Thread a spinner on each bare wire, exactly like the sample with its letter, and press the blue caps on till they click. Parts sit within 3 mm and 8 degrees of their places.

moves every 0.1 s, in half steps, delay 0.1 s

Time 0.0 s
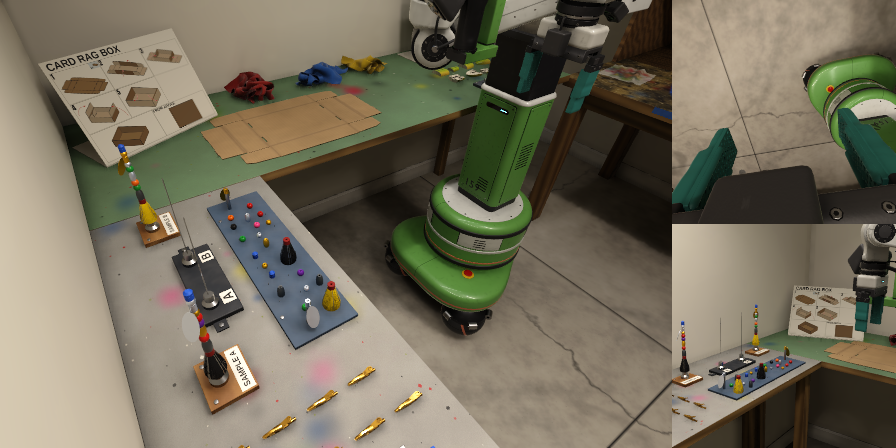C540 R598575427500600500447500585094e645535493

hold
B500503500
B501512501
B503524502
B504535502
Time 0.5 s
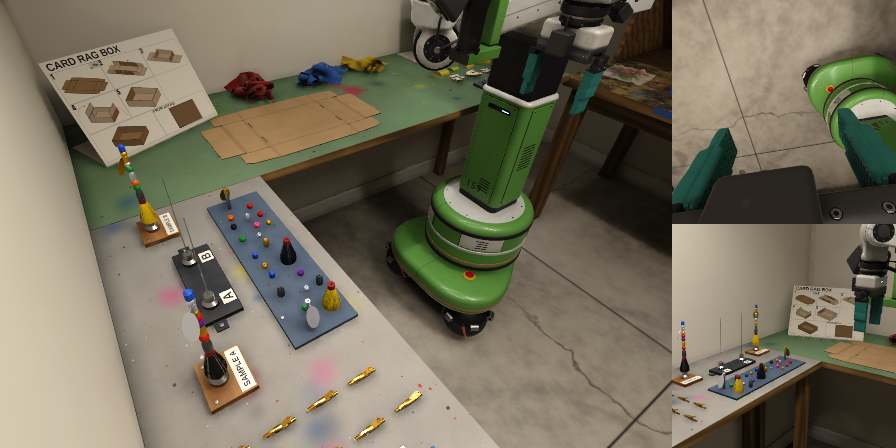C540 R600575424500600500447500585094e646535491

B504542502
B505545503
B505544503
B504540502
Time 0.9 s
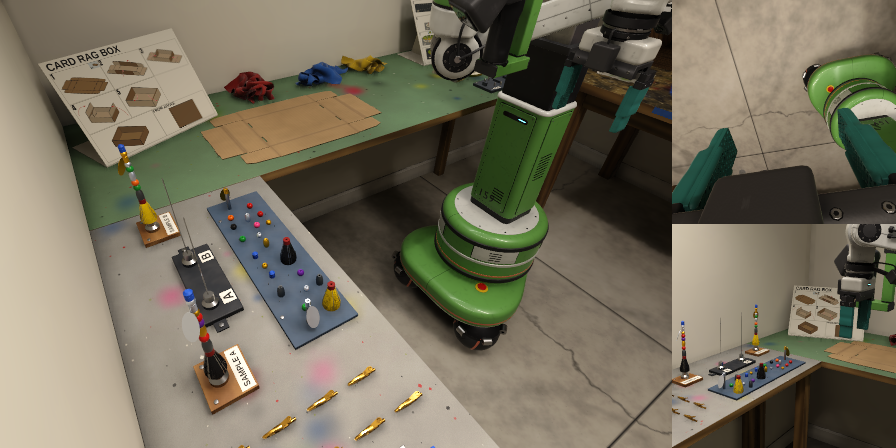C540 R609575407500600500446500584094e654535475

B503533502
B502523502
B502511501
B505505500
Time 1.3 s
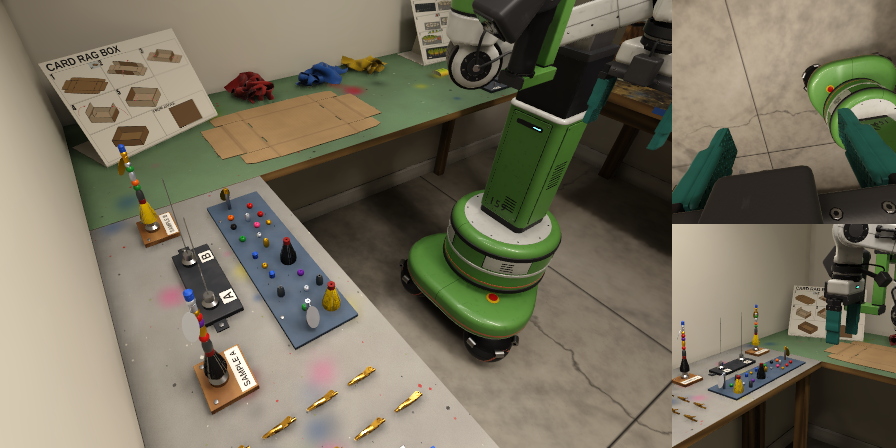C540 R615575396500600500446500584094e661535463

B514506500
B525512500
B532516500
B532516500
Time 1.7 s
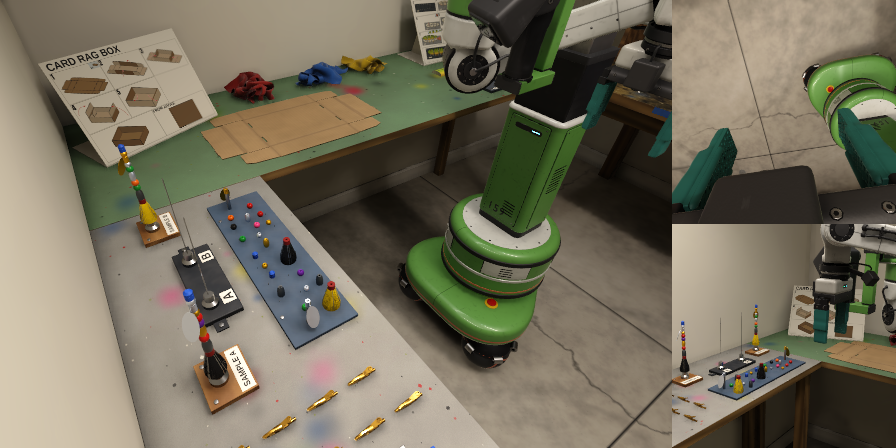C540 R611575389500600500446500584094e658535457

B528513500
B519509500
hold
hold
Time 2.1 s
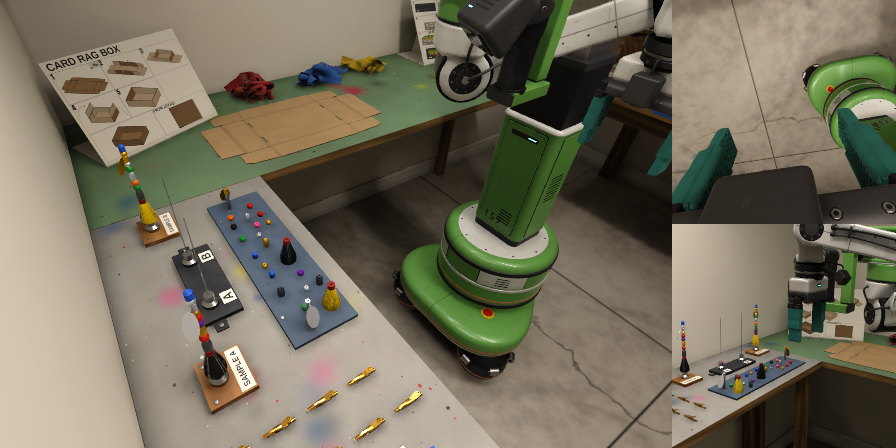C540 R605575378500600500446500584094e651535445

hold
hold
hold
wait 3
Re503494500
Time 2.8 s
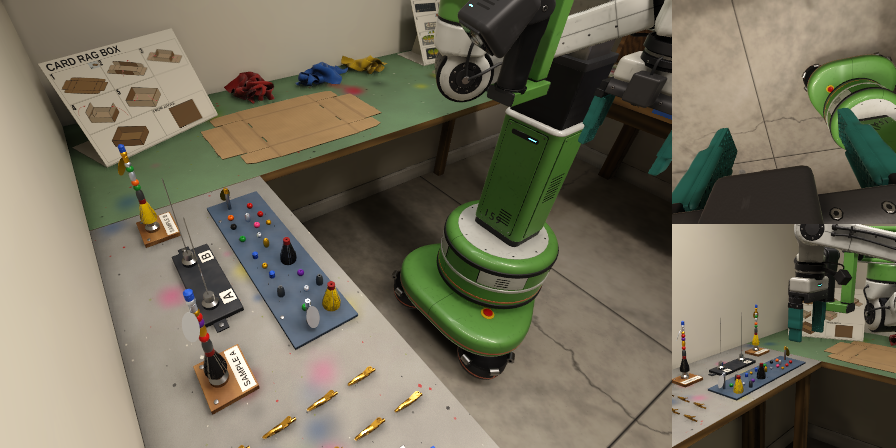C540 R605575379500600500446500584094e651535445

Re504490499
R500502500e506488500
Re506490500
Re507486499
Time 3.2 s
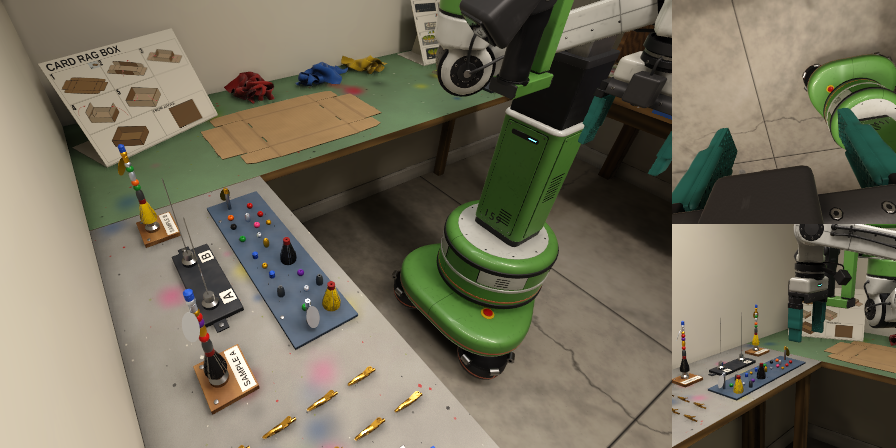C540 R605575379500600500446500584094e651534445

Re507484499
Re507482499
Re507482499
Re507480499
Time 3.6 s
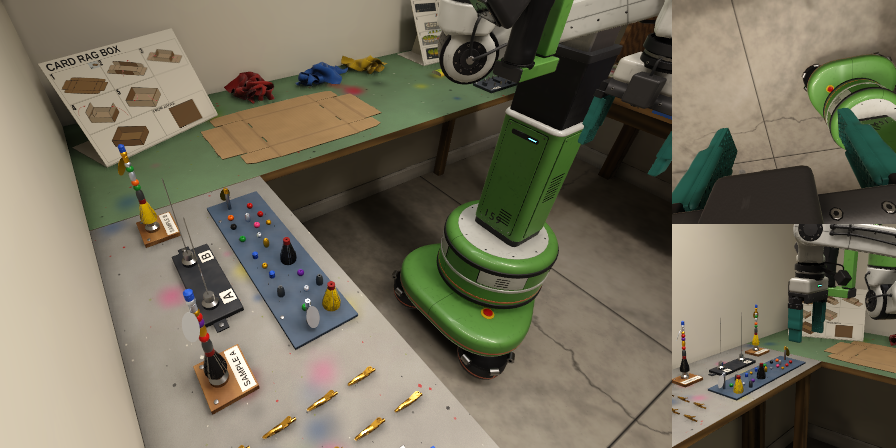C540 R605575379500600500446500584094e653530445

Re507482499
Re507484499
Re507484499
Re506482497
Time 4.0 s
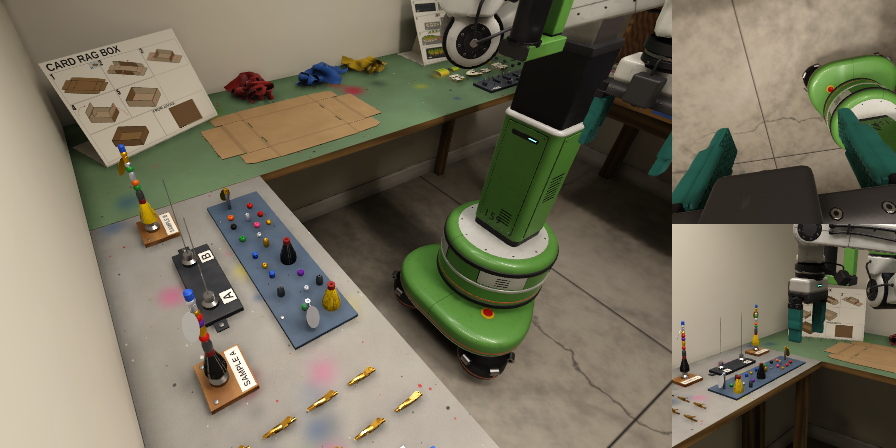C540 R605575379500600500446500584094e654527444

Re506482497
Re506482497
Re506480497
Re506478497
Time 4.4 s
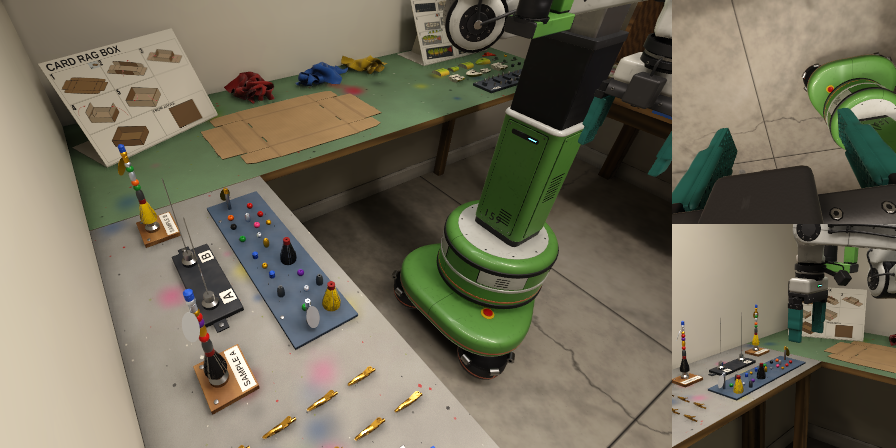C540 R605575379500600500446500584094e655523444

Re506478497
Re504478499
R501498501e504484499
Re503488500
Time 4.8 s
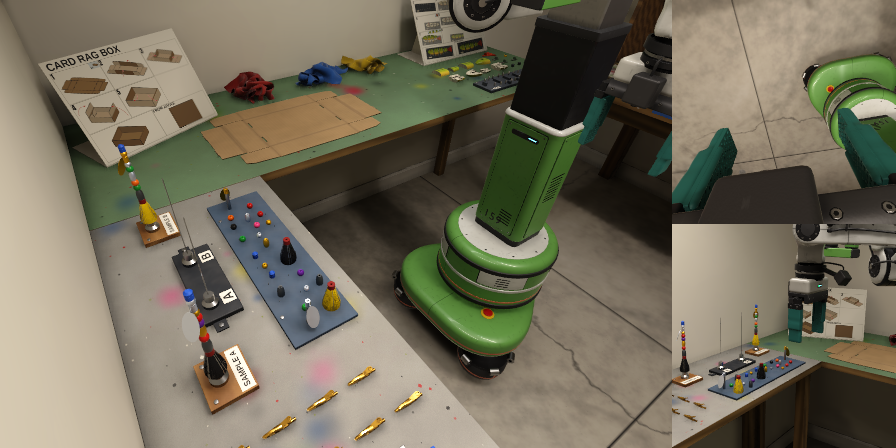C540 R605575379500600500446500584094e656518443

R500498500e501490499
Re501494499
hold
hold
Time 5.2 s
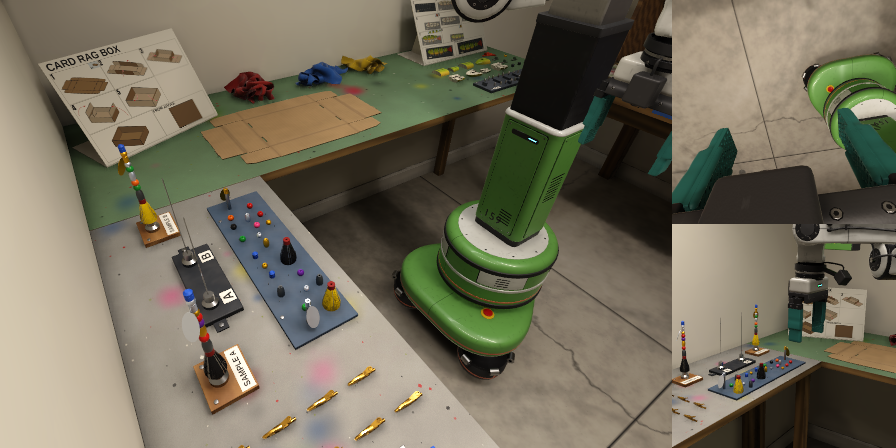C540 R605575379500600500446500584094e657516443

hold
hold
hold
Re503526494
Re506550492
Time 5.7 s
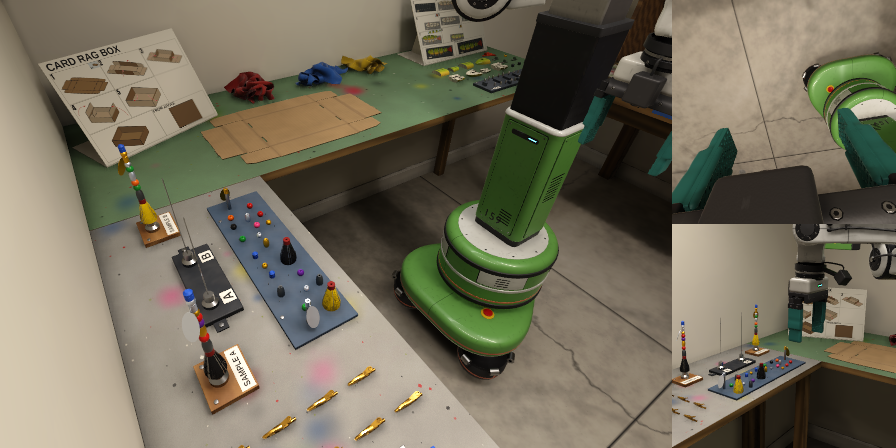C540 R605575379500600500446500584094e657516443

Re506558492
Re502562487
Re503560486
R492502497
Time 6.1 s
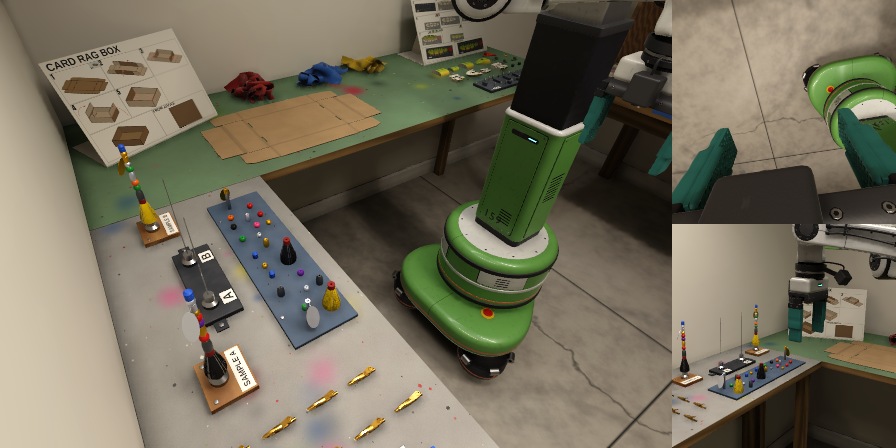C540 R605575379500600500446500584094e658528441

R479508492e494492481
R458516481e485480460
R435524470e476494435
R415532464e464504416
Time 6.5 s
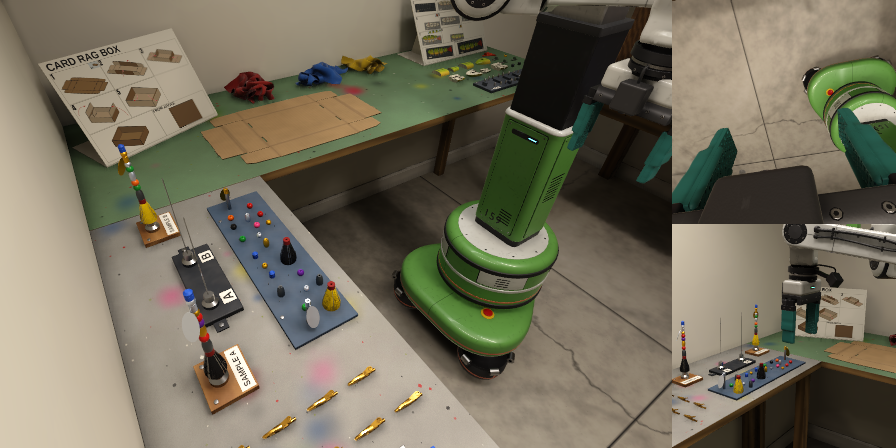C540 R599577376500600500446500584094e657530436

R404534466
R399532470
R395526475
R393526482e437508414
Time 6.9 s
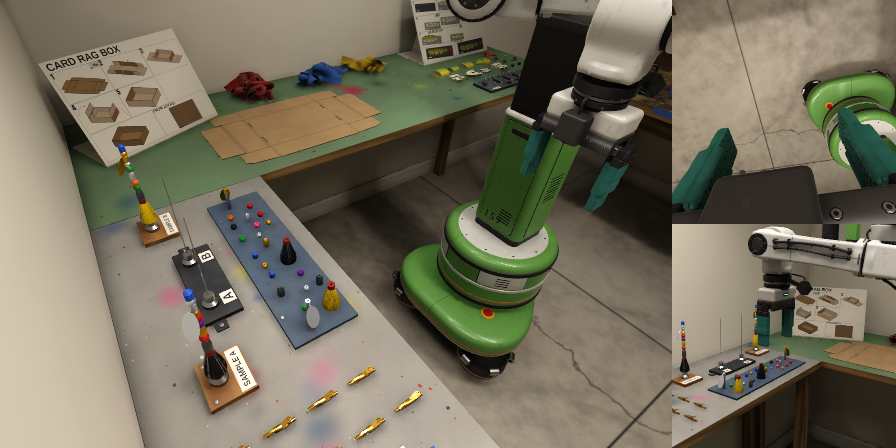C540 R579584369500600500446500584094e648532418

R391522489e433506418
R390516498e429506424
R389512507e425506428
R390506517e422502433
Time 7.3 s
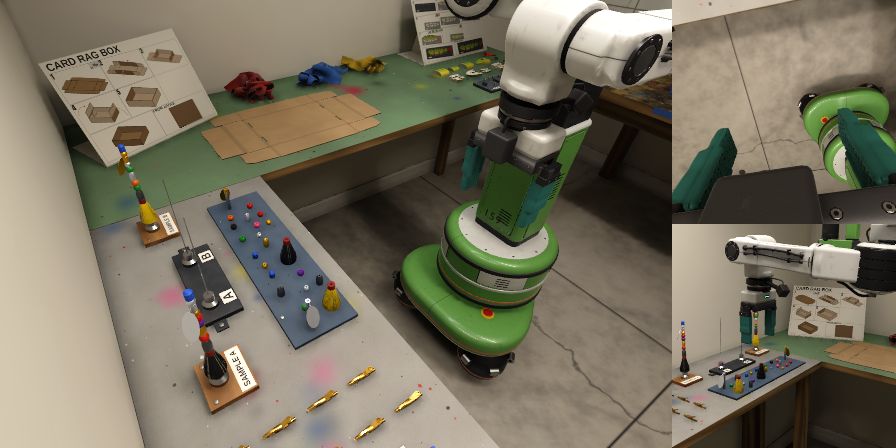C540 R556588367500600500446500584094e634534400

R391502524e416510439
R391498532e409542443
R394496538e407570450
R398496545e400570456
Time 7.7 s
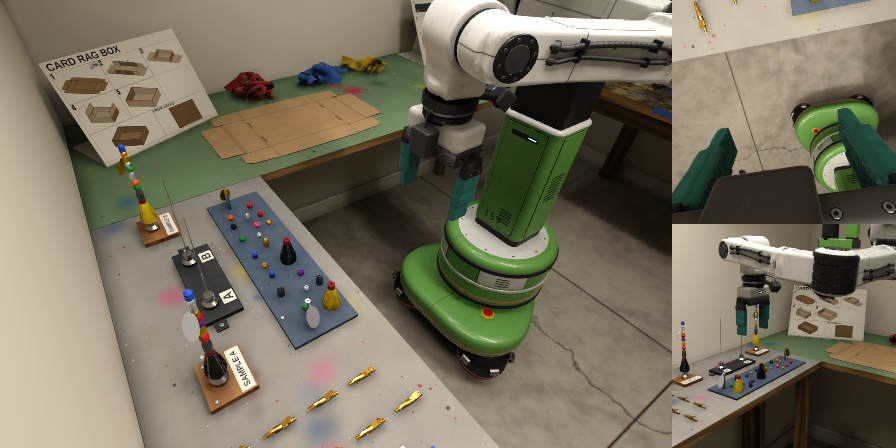C540 R533589372500600500446500584094e616537387

R400494548e397540462
R403494554
R406494560
R408492566
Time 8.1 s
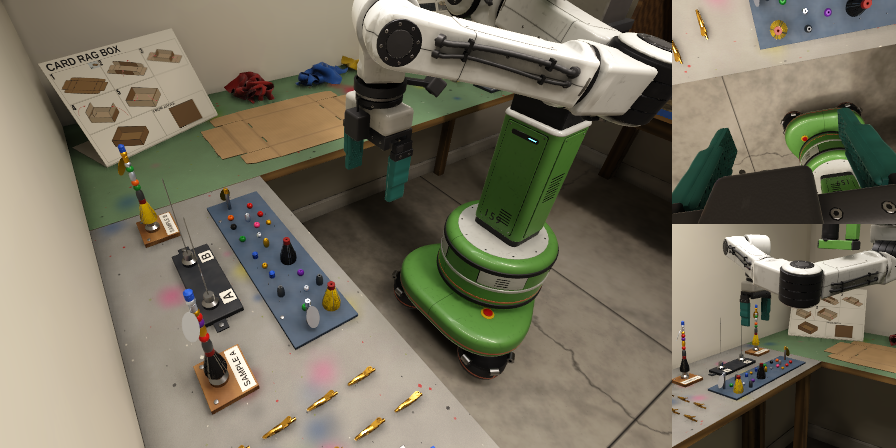C540 R512588382500600500445500584094e595546378

R411492569
R415492573e400490489
R418492576e395490496
R423490573e398488502
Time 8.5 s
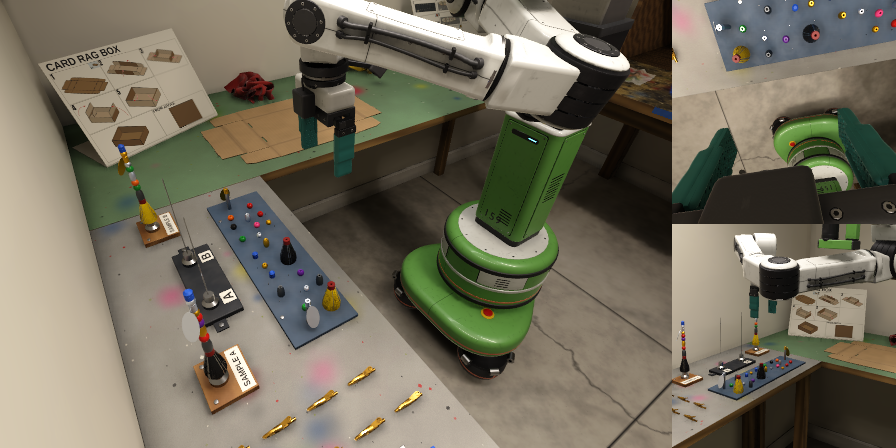C540 R494586397500600500445500584094e574546374

R428492569e405492506
R444492554e426492508
R463496537
R482498519
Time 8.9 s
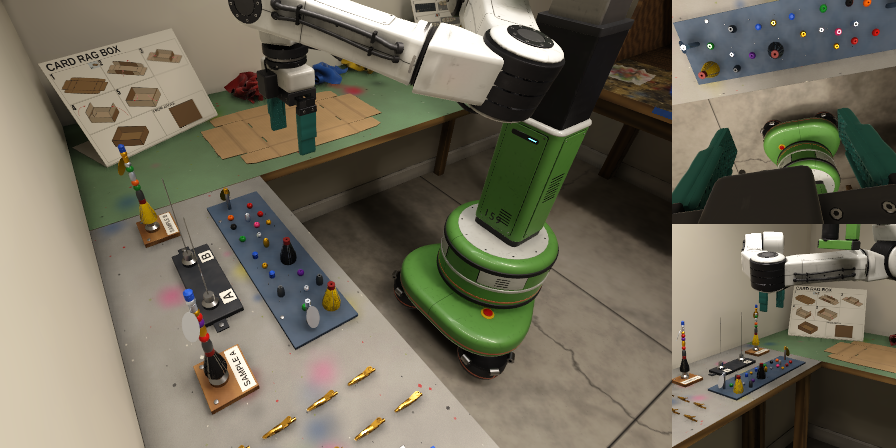C540 R480585410500600500446500584094e554543375

hold
hold
hold
R499510496500500500460
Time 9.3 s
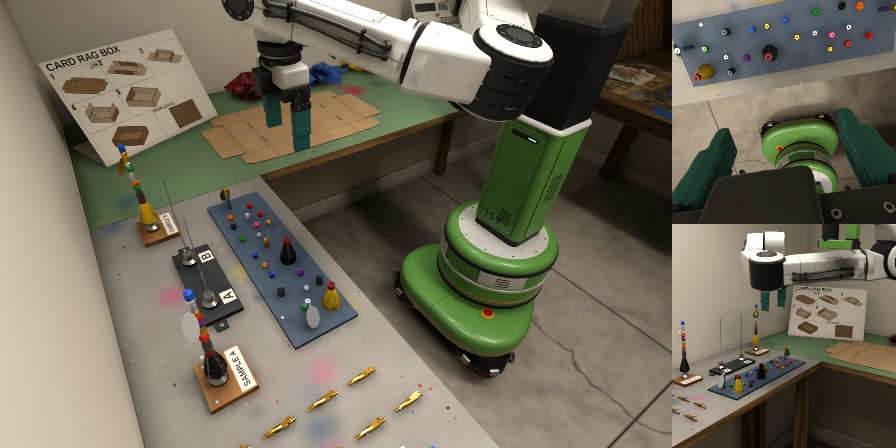C540 R479585411500600500446500584094e551543375

R496528493500500500460e509500498
R493554487500500500460e507498499
R494576481e513516499
R492594477e511540503
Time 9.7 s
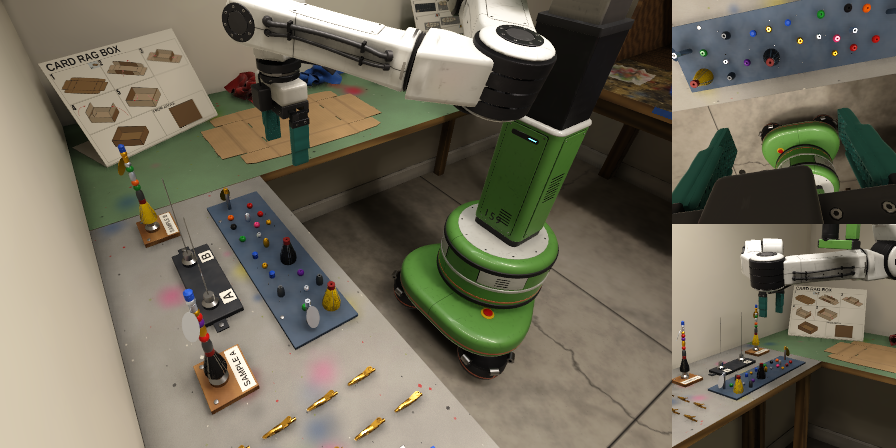C540 R478593409500600500445500584093e552544375

R490602474500502500460e508550506
R490602477499502501460e505552509
R491598478499500501460
R494590484499500501464e505560514
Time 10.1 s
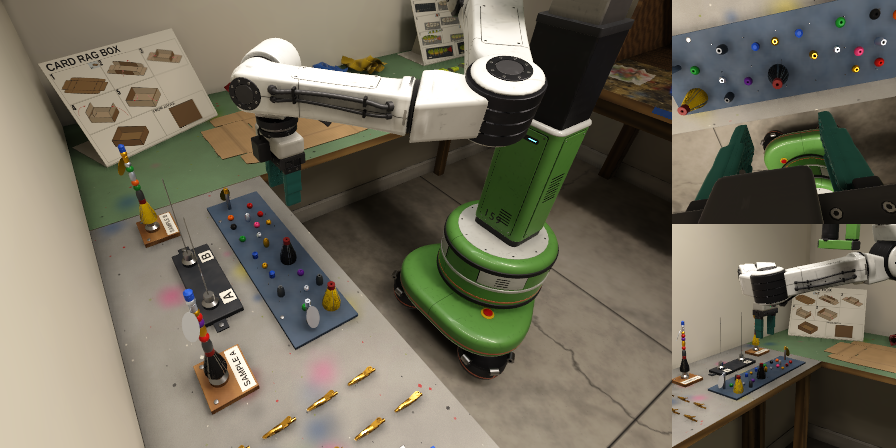C540 R476614404500600500446500584057e553553377

R495580488
R497560494
R500540497500500500500
R500520500
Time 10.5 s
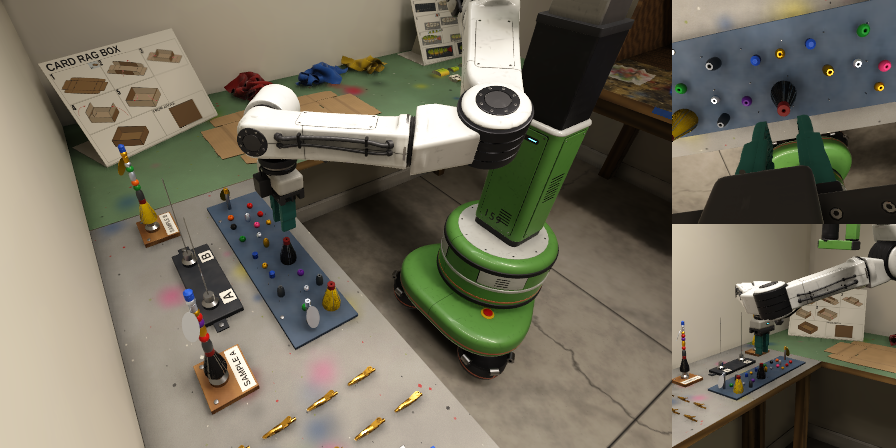C540 R475629402500600500446500584025e554563379

hold
hold
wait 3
R500496500
hold
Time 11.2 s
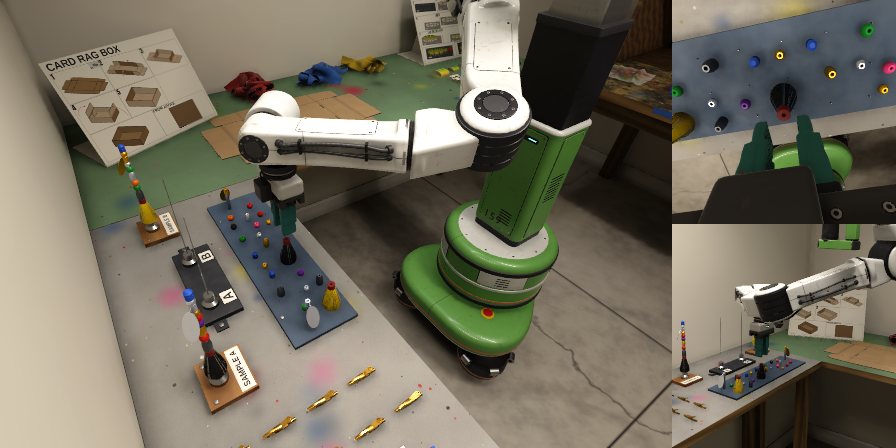C540 R475631402500600500446500584025e554565380

hold
hold
R501510501
R503522500
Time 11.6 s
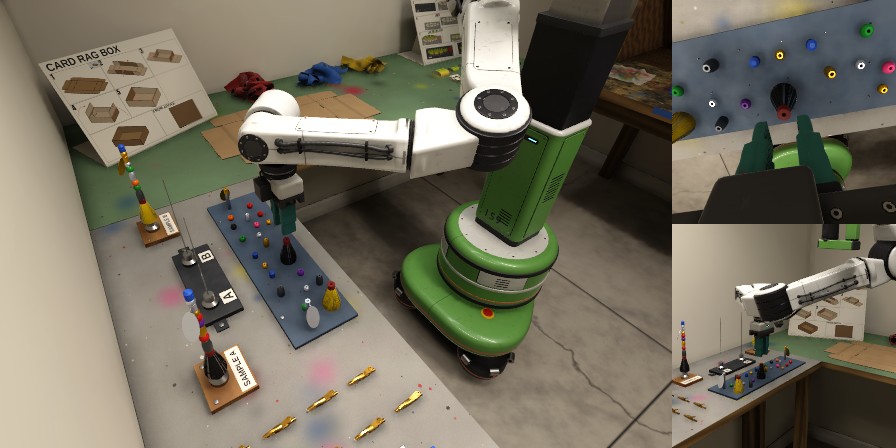C540 R475631402500600500446500584025e554565380

R503534500
R501540501
R501536501
R500526500
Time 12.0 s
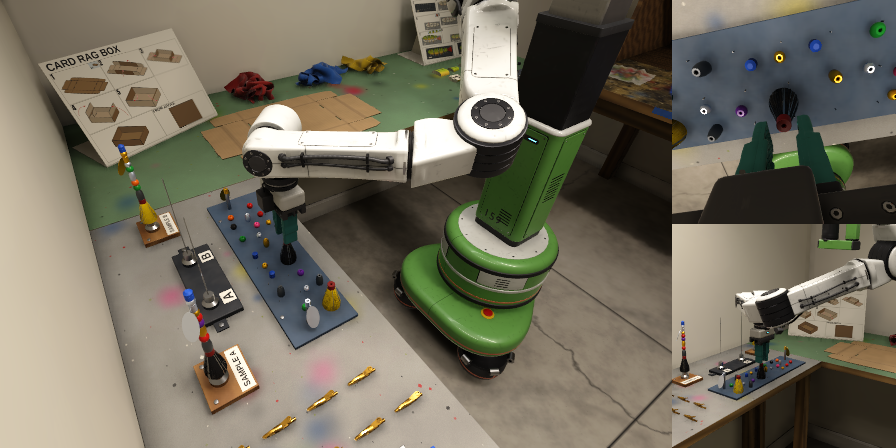C540 R475638402500600500446500584025e554568381

R500512500
hold
R500500500
R500500500500500500475
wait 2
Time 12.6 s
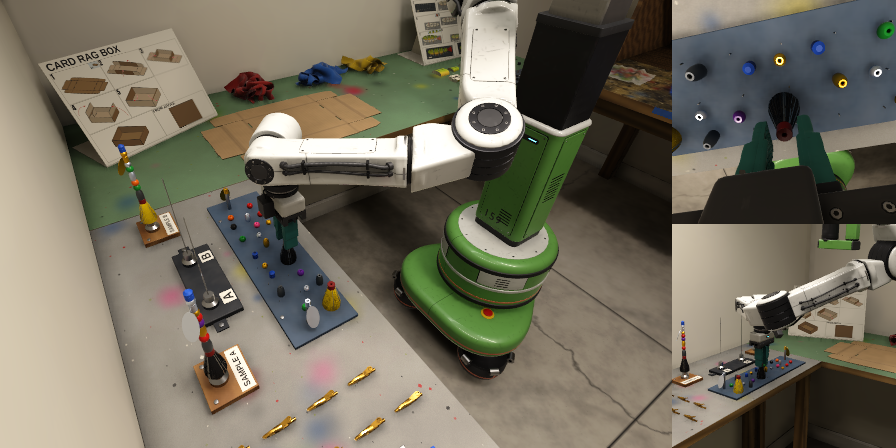C540 R475640402500600500446500584025e554570382

hold
hold
hold
R500492500
